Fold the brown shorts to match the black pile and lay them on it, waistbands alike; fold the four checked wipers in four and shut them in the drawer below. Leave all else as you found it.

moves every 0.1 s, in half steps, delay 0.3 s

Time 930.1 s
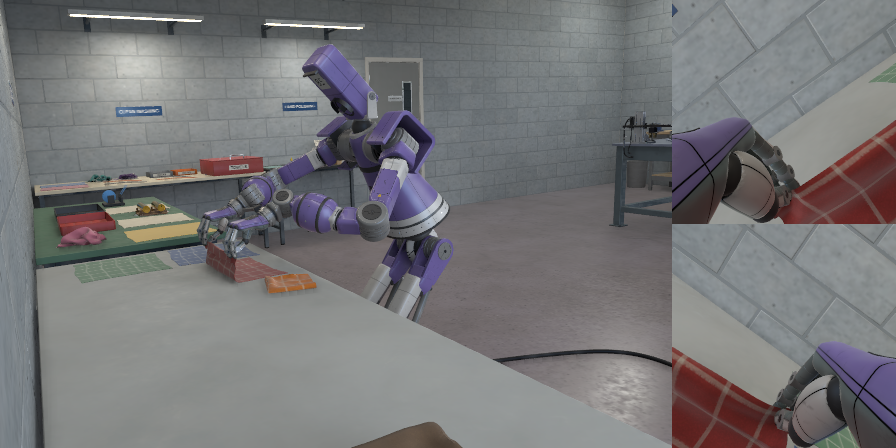C511 R389595696464591478423458452000t515548621i521557627m504554625r487548622e436558794 L419595649465591478577542548000t514451621i524447625m505444625r487451622e525575643

R521504516489500519500 L524504515488500518500
R523504517487500520500 L524506518487500520500
R523504517487500520500 L526506519487500520500
R525506516488500518500 L527506517488500518500e535516508
R527508517487500520500 L527508517487500520500e535516508
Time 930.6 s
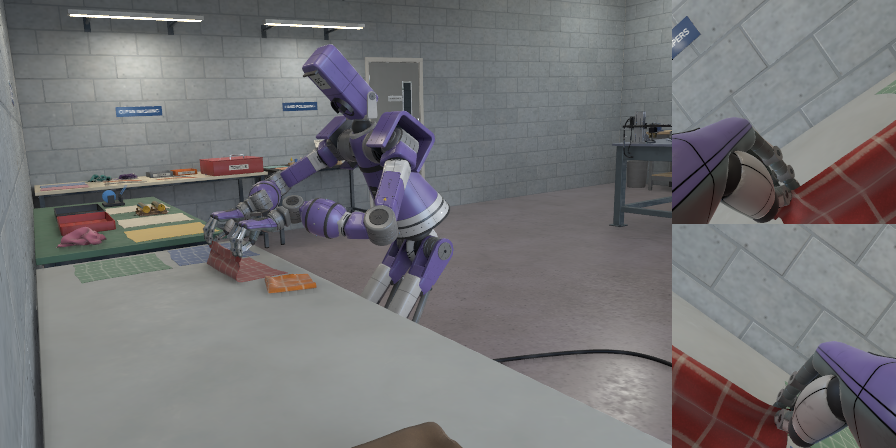C511 R394596699452583471429444457000t515548621i521557627m504554625r487548622e441564800 L423596652452583470570556543000t514451621i524447625m505444625r487451622e533580645

R524508518488500521500 L526508519488500521500
R524510518488500521500 L526508519488500521500
R524510518487500520500e521516516 L525508516487500520500
R527514517487500520500 L527514517487500520500
R525514516488500521500 L527516517488500518500
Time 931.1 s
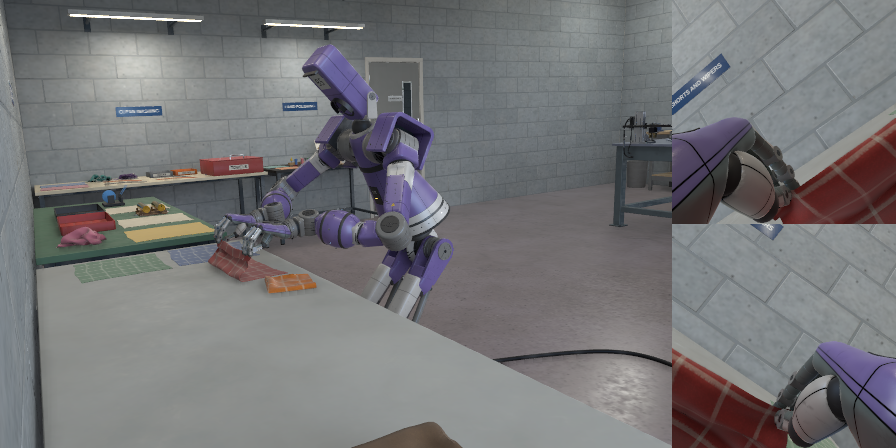C511 R400597703438569462441427464000t515548621i521557627m504554625r487548622e447570806 L430597657438569462558573536000t514451621i524447625m505444625r487451622e542585648

R525518516489500519500 L527516517488500518500
R524518515488500518500 L525518516487500520500
R524520515488500518500 L525520516489500519500
R522518514489500517500 L522518514490500518500
R518516512492500514500 L518516512491500513500
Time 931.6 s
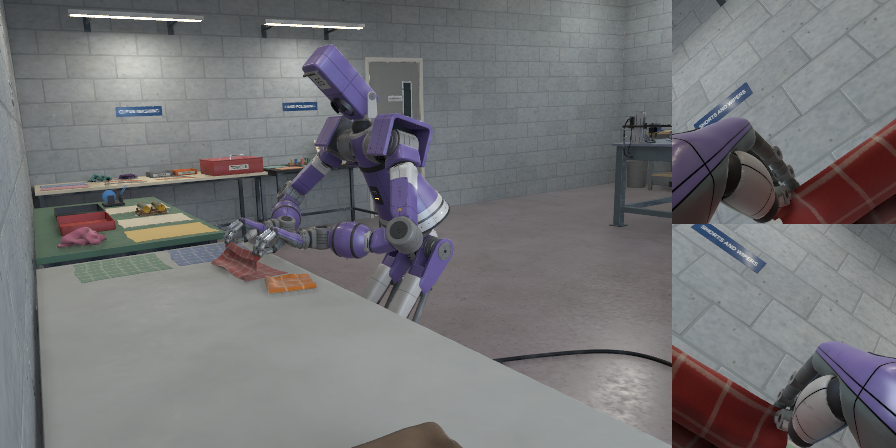C511 R407600708427552455456414473000t515548621i521557627m504554625r487548622e453575809 L437600661427551455544586526000t514451621i524447625m505444625r487451622e549589653

R513512509494500511500t504524487 L513512509492500510500
L506506506497500505500
R502502501499500502500 L502502501
hold
hold
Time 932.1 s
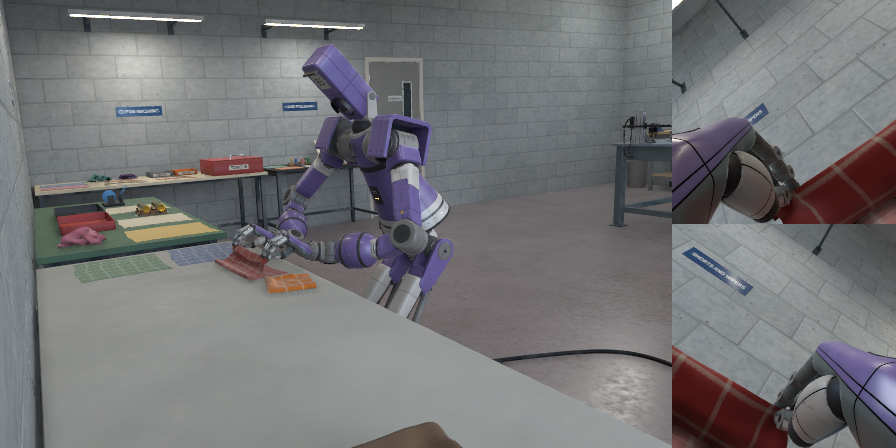C511 R412603711421538451468408480000t515548621i521557627m504554625r487548622e457579809 L442603665421537451532593519000t514451621i524447625m505444625r487451622e551591656

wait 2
R504500502 L502500501
R505500503 L505500503
R507500504 L507500504
R507500504 L508500502
R507500504 L506500501
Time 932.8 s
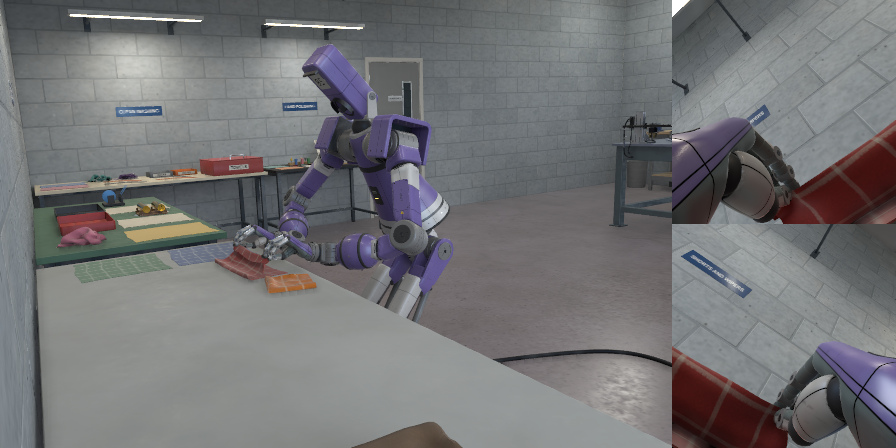C511 R412603711421538451468407480000t515548621i521558627m504554625r487548622e457579809 L442603665421537451532593519000t514451621i524447625m505444625r487451622e552591656

R505500503 L505500503
R504502502
L502500501
Le497496494
hold
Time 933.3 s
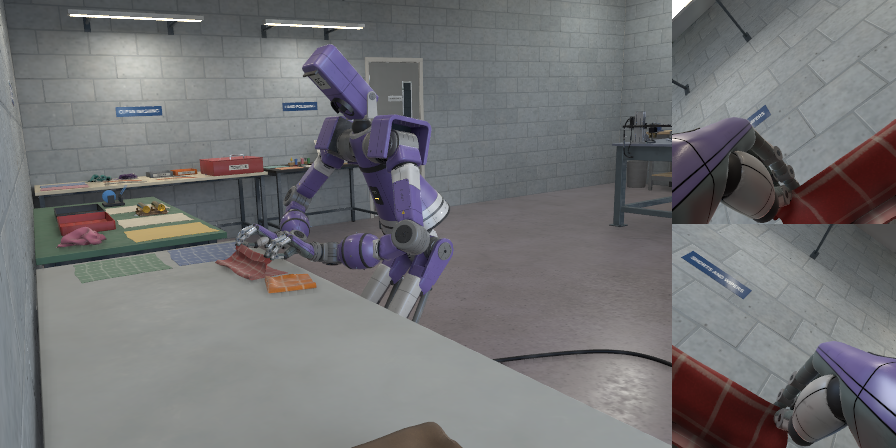C511 R414603712421538451468407480000t515548621i521558627m504554625r487548622e458579810 L444603666421537451532593519000t514451621i524447625m505444625r487451622e553591656

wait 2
Rt504523487
Rt502514493i499482493m501495497r500504500 Lt504487493i496511495m500506497r500496500
Rt501495500i500497497m500505499r499514501 Lt502506501i497497499m499497499r500489500
Rt499481503i499507498m500511500r500516500 Lt502519504i498489501m500491500r500486500
Rt499479504i499508499m500512501 Lt503522504i499487501m500491500r501491499
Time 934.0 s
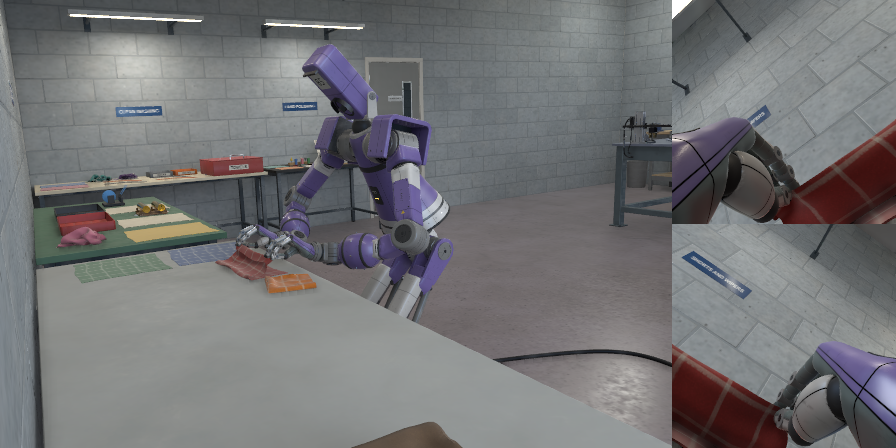C511 R414603712421538451468407480000t516548621i522558627m504554625r487549622e458579810 L444603665421537451532593519000t513451621i523447625m504444625r487450622e553590655

Rt499482503i499509500r501506499 Lt502517503i499490501r500493500
Rt500494501i500503500m500502500 Lt500506501i499496500m500498500r500496500
hold
Li500501500
Rt500501500
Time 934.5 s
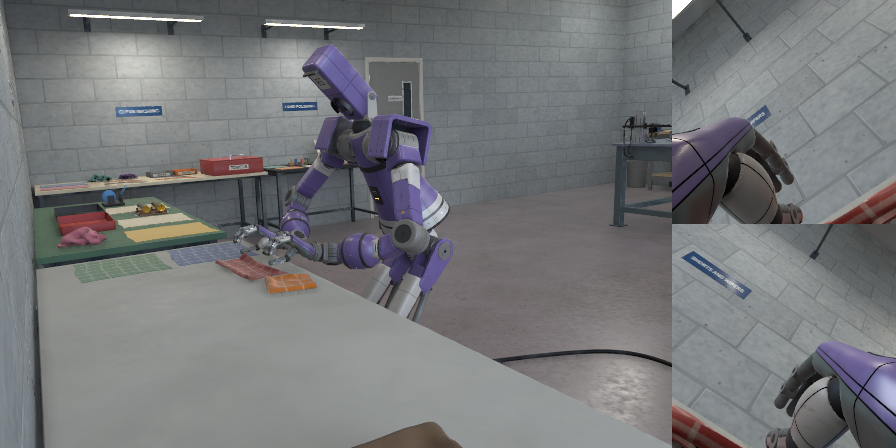C511 R414603712421538451468407480025t515526625i521566625m504566626r488565621e458579810 L444603665421537451532593519025t515473625i521433626m504434625r487435622e553590655

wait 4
R502500501
R507500504 L507500504
R512500507 L513500509
R521498512 L520500513
R526498514499502502500 L526500514502500501500
R530500516e505500512 L530500516
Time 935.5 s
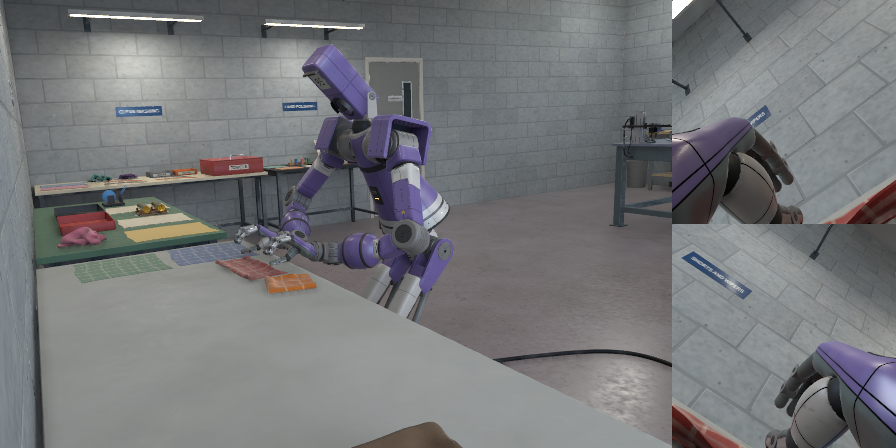C511 R415603713421538451468407480024t515528625i521566625m504566625r488566621e458579811 L445603666421537451532593519024t515473625i521434626m504434625r487434622e554591655

R532500517500500500500r500501500 L533500518i500499500r500499500
R531498519501500498500 L532498517501500498500
R532496517503500495500t500499499i500501500m500502500r500502500 L530496516503502495500t500501500i500499500m500499500r500499500
R529494518504500493500 L529494514504500493500i500499500r500499500
R531492519504500493500t500498500i500502500m500502500r500502500 L530492512504500493500t500502500i500498500m500498500r500498500
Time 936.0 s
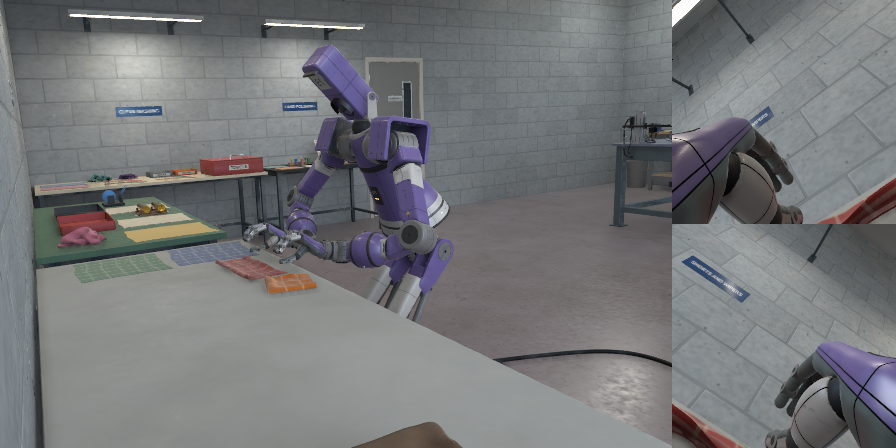C511 R423603717421538452468407480024t515528625i521566625m504566625r488567621e461579815 L454603671421538452532592520024t515473625i521434626m504434625r487433622e559591656

R531488519506500494500 L529488514504500493500
R529486518506500494500t500498500i500502500m500502500r500502500 L527486513505500491500
R526484519504500493500 L526484510506500494500t500501500i500499500m500499500r500499500e515490493
R523484517504500493500t500498500i500502500 L525486509506500494500t500501500i500499500m500498500r500499500
R518488512503500495500 L519488508503500495500
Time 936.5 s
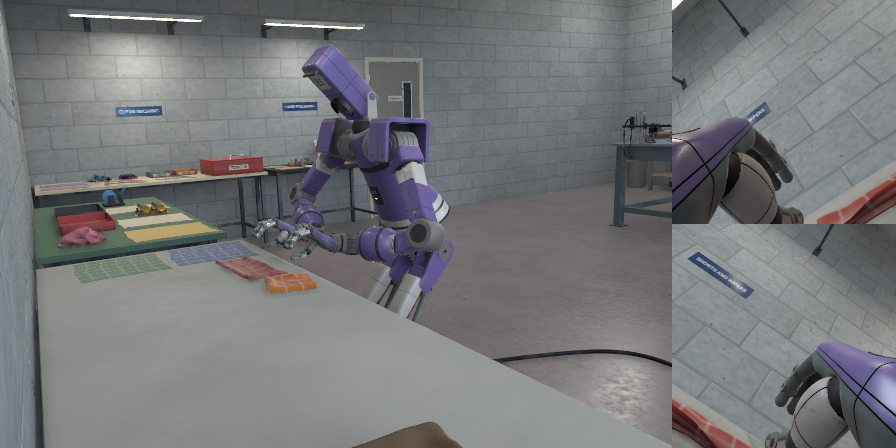C511 R432600722424545454462411476028t515525624i521568625m504569625r488569621e463577821 L462600675424546454539589524028t515475625i521431626m504432625r487431622e566589655

R513492509502500496500 L511490504502500496500
R507496504 L506494501501500498500
R502498501
L500500500
hold
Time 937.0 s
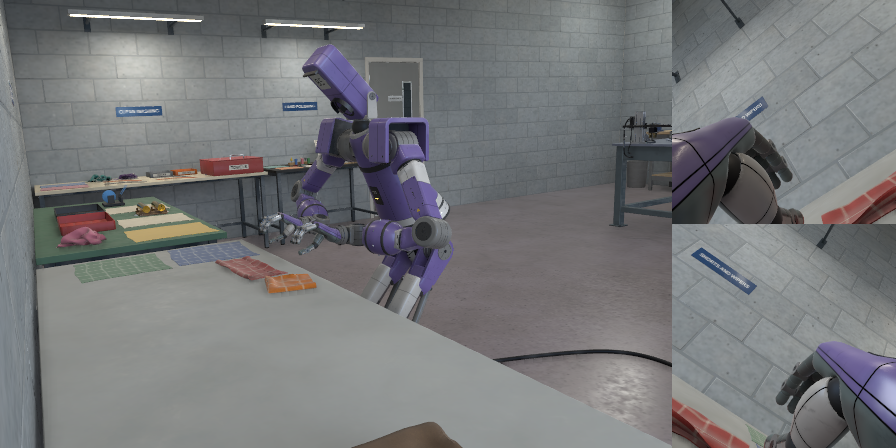C511 R436598726426549455458413474031t515524624i521570625m504570625r488570621e464574824 L466598676426550455543586527030t515475625i521431626m504430625r487430622e569587654

R500500500501500498500r500501500 Lt500501500i500499500r500499500
R500496496505496498500 L502498496
R499492490508490498500t500499500m500501500 L504494493501500498500t500502500
R498490483514482496500e476472507 L506492489502500496500
R498488478516478495500i500501500m500501500r500501500 L507492488502502496500i500499500m500499500r500499500
R498488474519476494500 L507490483502502496500
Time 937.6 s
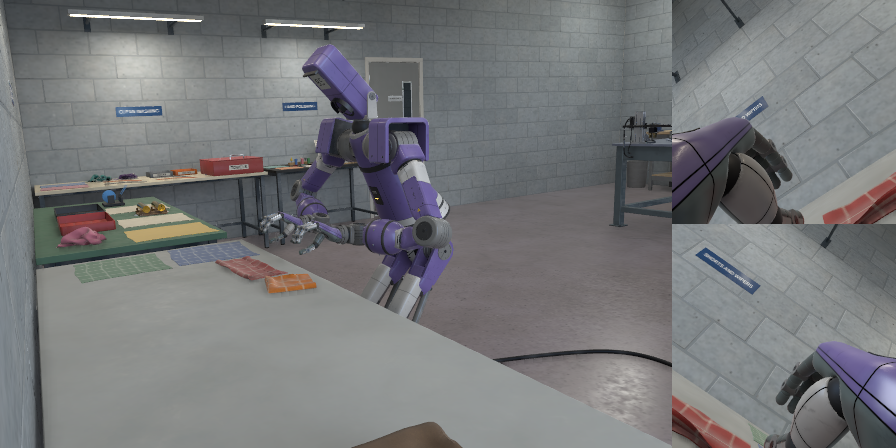C511 R436597725428552454458415470032t515523624i521570625m504570625r488571621e463573825 L467597676426551455543586527032t515476625i521430626m504430625r487429622e569587653

R497488471521474495500t500499500i500501500m500501500r500501500 L509490480503502495500t500501500i500499500m500498500r500499500
R498488467523472496500 L510490478503502495500m500499500
R498488467522472494500t500498500i500501500m500502500r500501500 L510490478503502495500t500502500i500499500m500499500r500499500
R499490465522472494500 L510490478503500495500
R500492463522472494500i500502500r500501500 L508488477503500495500i500498500m500499500r500498500
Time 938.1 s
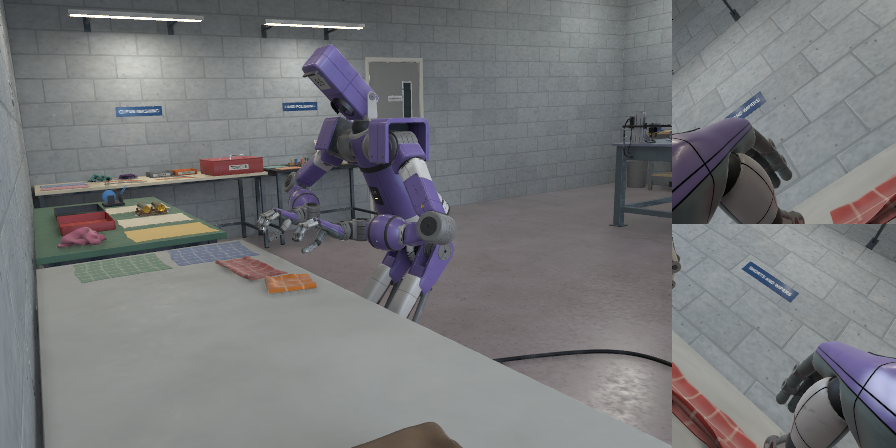C511 R436594717442564450464424446034t514522624i521571625m504572625r488572622e456564826 L469595671428555458547584528034t515478625i521429626m504428625r487428622e572582648

R499494461522472494500r500501500 L509488475503502495500m500499500
R499494461522472494500t501499500m500501500r500501500 L509488475502502496500t501501500m500498500
R500496459522472494500r500501500e457464465 L510490474502502496500m500499500
R500496459520474493500t500498500i500501500m500501500r500502500e454458459 L510490474503502495500t500502500i500499500m500499500r500499500
R499496456520474493500r500501500e455458453 L510490474503502495500
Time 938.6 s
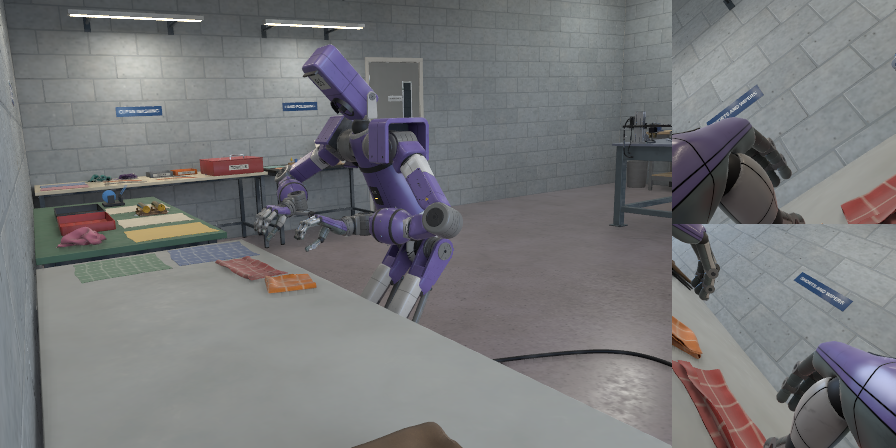C511 R437593707459577451478440423038t515521624i521573625m504573625r488574622e447557822 L471592665430559460551581530038t515479625i521426626m504427625r487426622e576575642

R499498456522474494500i500501500m500501500r500501500 L508490473502500496500i500499500m500499500
R500498454522474494500t500499500 L509490471503500495500
R501498453522472494500 L509490471503502495500
R502500451522472494500 L510490469503502495500
R502504446522472494500 L511490467502500492500
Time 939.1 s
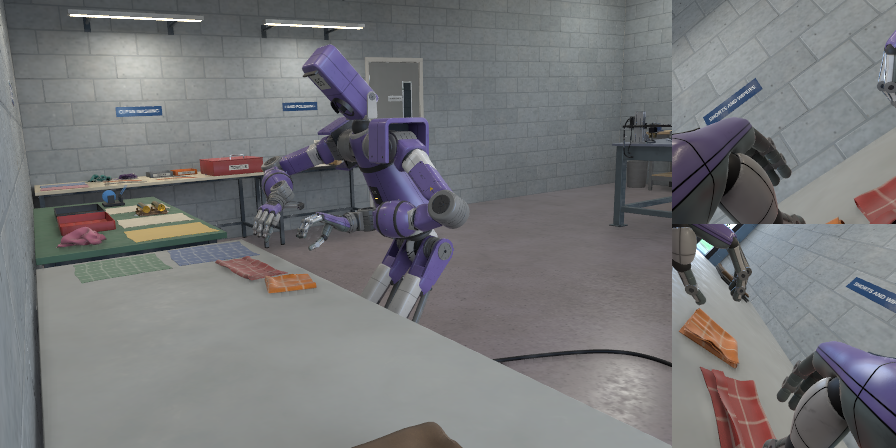C511 R437593695475588460496457410041t515519624i521575625m504575625r488575622e435545808 L474589657432563463555577531041t515481625i521425626m504425625r487425622e579565636

R503510445524474493500 L511490467504500493500
R505512446523474492500 L508492465504500493500
R505514446522476494500 L508494464504500493500
R503518449518478496500 L509494466503500495500
R498514453515482497500e555400350 L508494473503500495500
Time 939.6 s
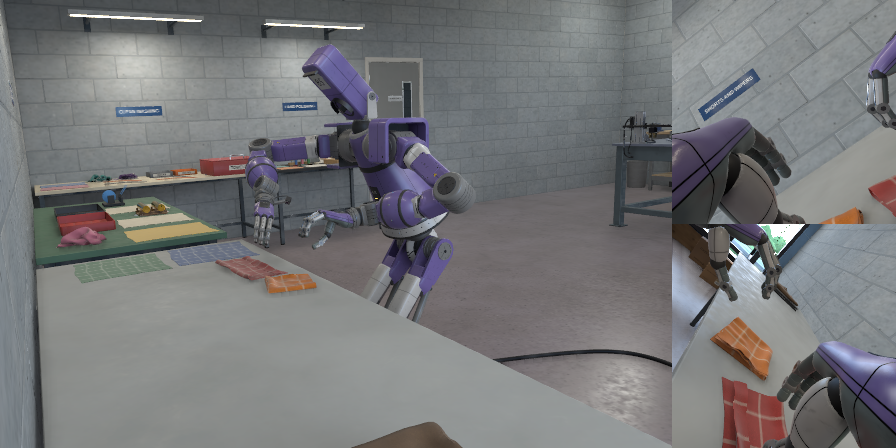C511 R439595681489596474519476405041t515519624i521575625m504575625r488575622e427521782 L477587649436569465560573533041t515481625i521425626m504425625r487425622e582552630

R495510459513486498500e550448388 L506494476503500495500
R503516470514486496500e533490427 L504494480502500496500
R503514470511486497500e522510448 L504492480502500496500
R503518461514484496500e519528449 L506492476503500495500
R505524450516482495500e522546439 L509492471503500495500
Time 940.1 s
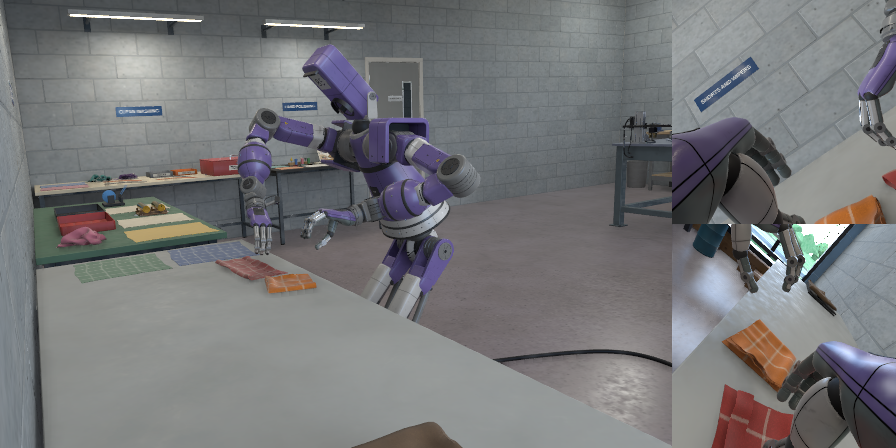C511 R439599669495599486535489407041t515519624i521575625m504575625r488575622e437502748 L479586641440573467564569535041t515481625i521425626m504425625r487425622e583541627

R505524450518482496500e526552439 L509492471503498495500e501470498
R505520462513486498500e523546453 L506494476503500495500e502464496
R502510476507492499500e515530472 L504494484e499468497
hold
L501500498
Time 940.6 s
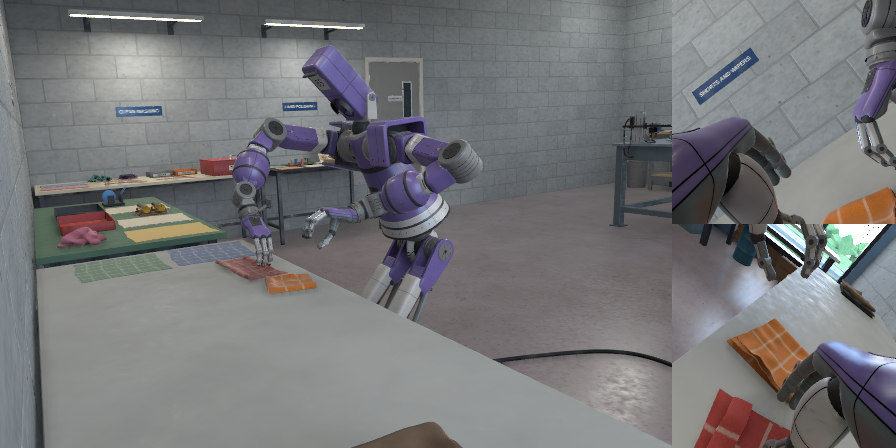C511 R440605658500600500549500413041t515519624i521575625m504575625r488575622e443513734 L481584634443576469567565537041t515481625i521425626m504425625r487425622e584530625

hold
hold
hold
R500504500
R500510500
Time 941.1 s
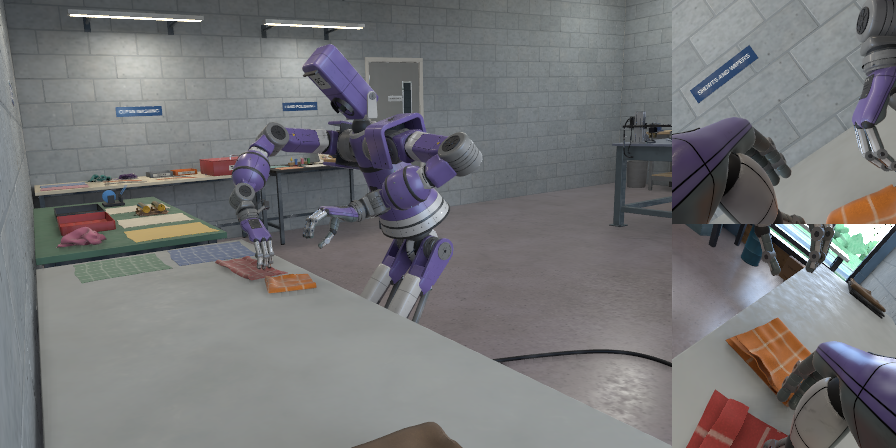C511 R440605657500600501550501414041t515519624i521575625m504575625r488575622e444514732 L481583633443576469567564537041t515481625i521425626m504425625r487425622e584528625

R503516499500498500500e496518503
R503520499e495524502
R502522501e495524502
R502522501e497520501
R501516498e499516502 L500500500
R501512498e497516501
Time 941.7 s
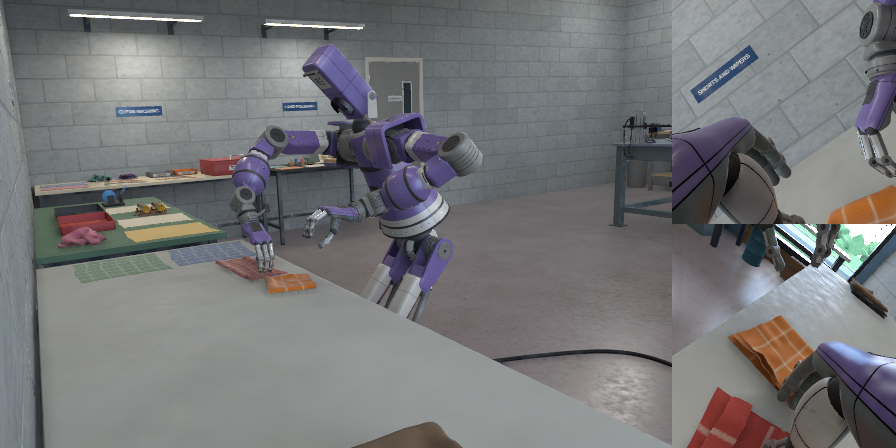C511 R440609657500600501551501414041t515519624i521575625m504575625r488575622e444519733 L481584633443576469567564537041t515481625i521425626m504425625r487425622e584528625

hold
hold
hold
hold
hold
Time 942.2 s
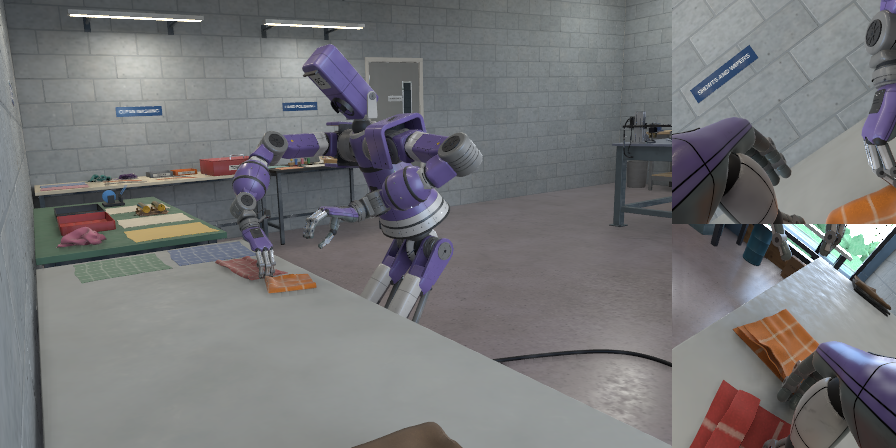C511 R441612657500600501551501414041t515519624i521575625m504575625r488575622e443522733 L481584633443576469567564537041t515481625i521425626m504425625r487425622e584528625

R500504500
R500506500
R500506500
R500506500
R502508501
hold
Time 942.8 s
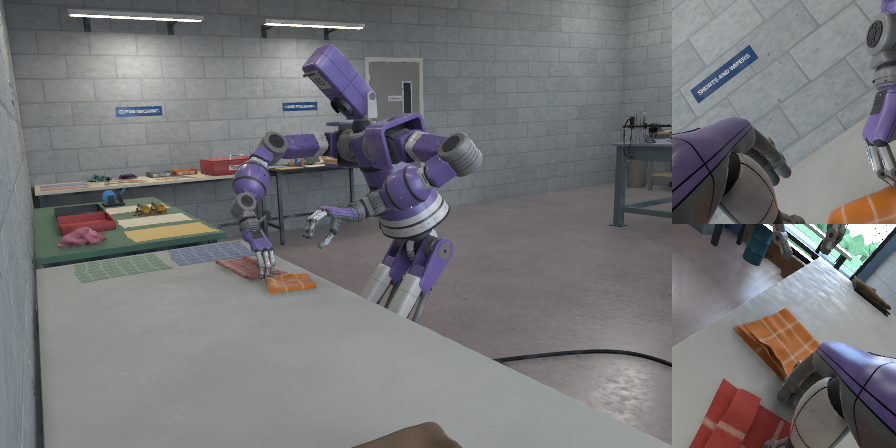C511 R441613657500600501551501414041t515518624i521575625m504575625r488575622e443522733 L481584633443576469567564537041t515481625i521425626m504425625r487425622e584528625

R500508500
hold
Rm501501500
hold
Rt500503500i500498500m500498500r500498500
R500508504t500504500m500499500r500494500
Rt501512498i500495499m500497499
R497506505t502522495i500489498m500494498
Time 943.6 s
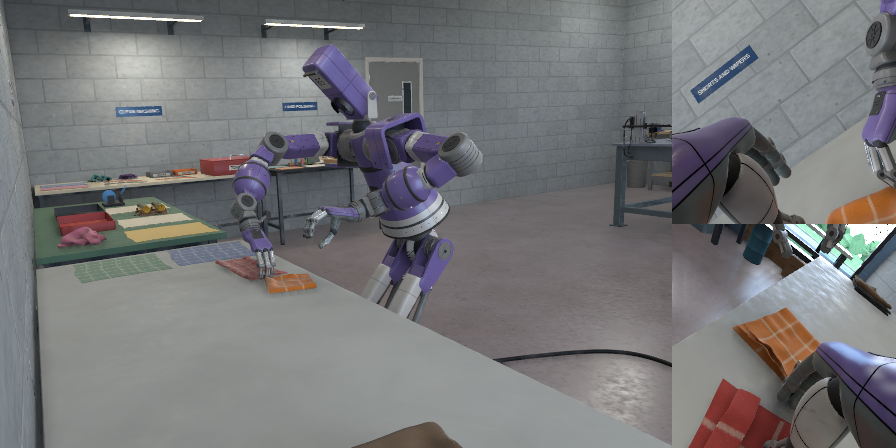C511 R441613657500600501551501414042t515518624i521575625m504575625r488575622e443522733 L481584633443576469567564537041t515481625i521425626m504425625r487425622e584528625

R497506505t502524494i499488497m500493498r500498500
R498504504498500499500t502523492i499486496m500491498r500497500
R500502504t502518493i499487497m500491499r500495500
R499504506498500499500i500490498m500492499r500495500
R497504505t501507498i500492498m500494499r500494500
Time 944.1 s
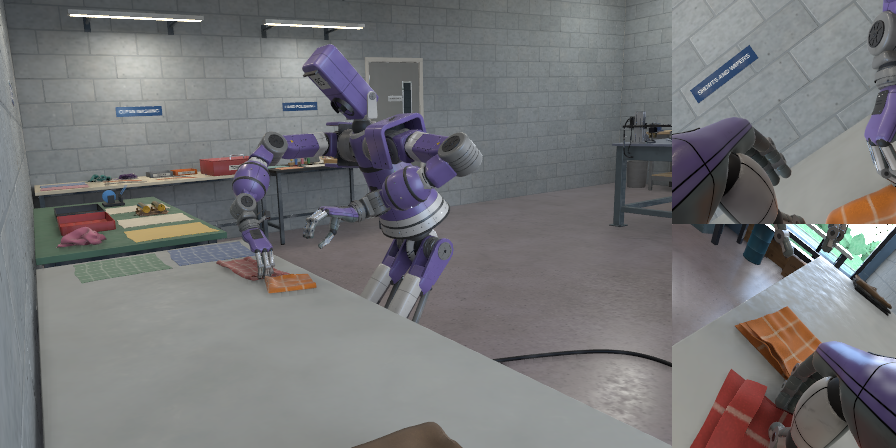C511 R440614658500600501551501414008t517541619i520562623m504567623r488569622e443523734 L481584633443576469567564537041t515481625i521425626m504425625r487425622e584528625

R497506505t501504500i500491498m500496500r500495500
R497508505498500499500i500491498r500495500
R497508505t500503500m500498501r500495500
R500500500t498482507i500504502m500505503r500502500
Ri500505503m500505503
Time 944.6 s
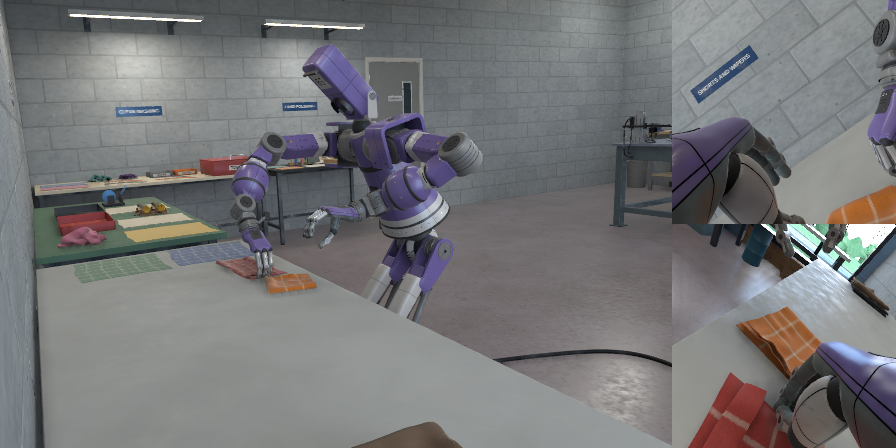C511 R440614659500600499551499414000t517550617i521558623m504557622r488561622e441523735 L481584633443576469567565537041t515481625i521425626m504425625r487425622e584528625

R501502498502500501500t499486505i500505502
Rt500490502
Rt500491502
Rt500491502i500500499
Rt500496502i500496500m500497500r500498500
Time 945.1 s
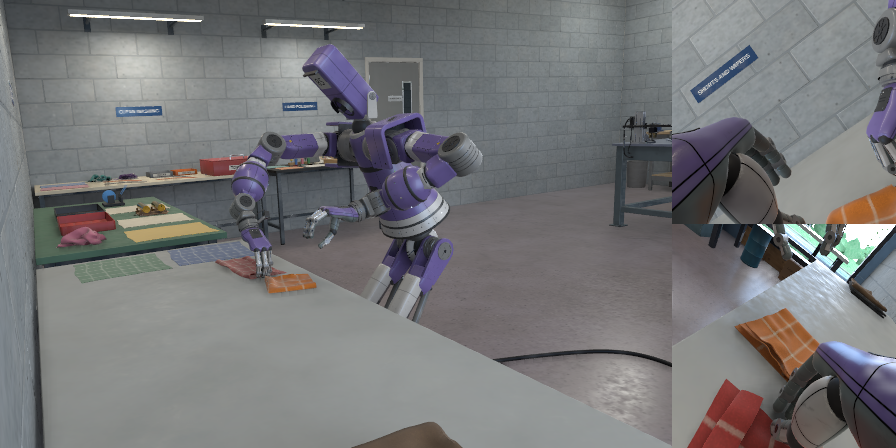C511 R440613658500600499551499414009t515538623i521562626m504561625r488562622e442522735 L481584633443576469567564537041t515481625i521425626m504425625r487425622e584528625

R497502505498500499500t500501501i500494500m500495500r500495500
R495498509496500498500t500502501m500494500r500495500
R493494512495500497500t500503501i500493500m500494500r500495500e483502527
R491486516494500494500t500503501i500494500m500494500r500495500e478504531
R489482517494498494500t500505500i500493499m500494500r500495500e479504534
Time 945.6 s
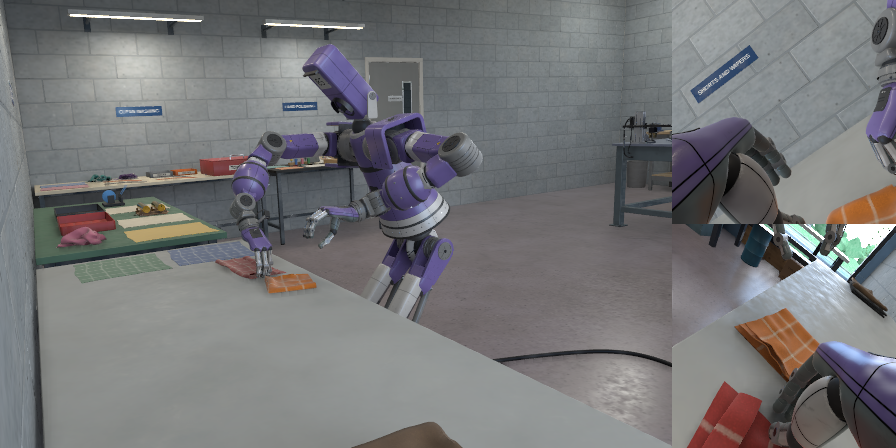C511 R439613659501600498551498414006t515537624i521558626m504558626r488558622e441522736 L481584633443576469567564537041t515481625i521425626m504425625r487425622e584528625

R489480517491498495500t500507499i500493498m500494499r500494500
R490480518491500495500t500507499r500494500
R490480518490500492500
R490480518490500492500t500505498i499496499e481508542
R489482519489500494500t502515494i499490497m500495498e480512544
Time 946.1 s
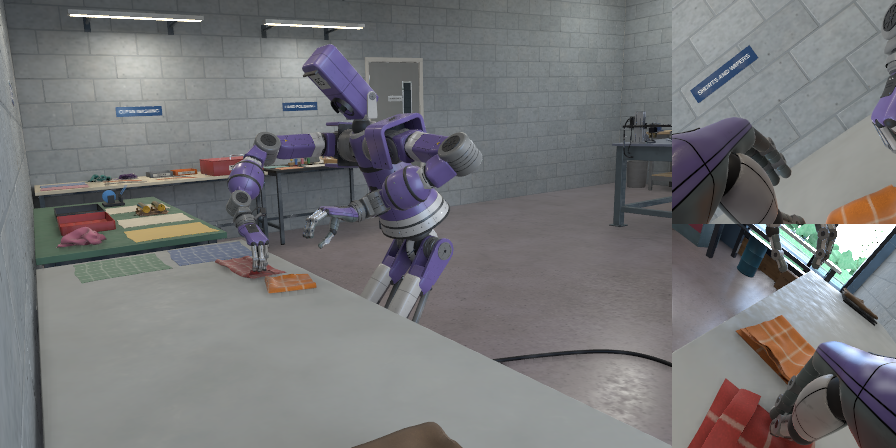C511 R437609663505600492551491415000t515541625i521551626m504549626r488550622e435522746 L481584633443576469567564537041t515481625i521425626m504425625r487425622e584528625

R488482518489500494500t503527488i498483493m501492496e484512541
R489482517491500495500t500504499i499499500m500502500r500504500e487512536
R493486512493500496500t500500499i500500499m500503500
R495492509496500495500t500499500i501500500
Rt500502499i500498499
